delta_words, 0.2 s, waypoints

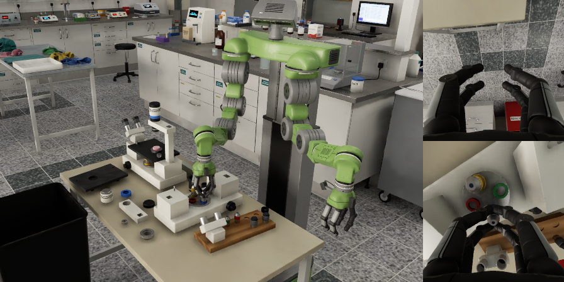R -18 867 1485, 0 100 0, 97 0 23, 0, tips 19 -6 147, 18 6 147, -18 7 147, -18 -7 147. L 437 799 1153, 0 100 0, 84 0 53, 35, tips 18 25 147, 18 -25 147, -18 -25 147, -18 25 147. Base. Camera 976, 1 39 92, 100 -2 0

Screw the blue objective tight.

R right 1 away 2 cw 31 open 1t500503499i500495498m500493497r500505498 L up 1 away 1 tipaway 0t500500500i500500500m500500500r500500500 B500500500
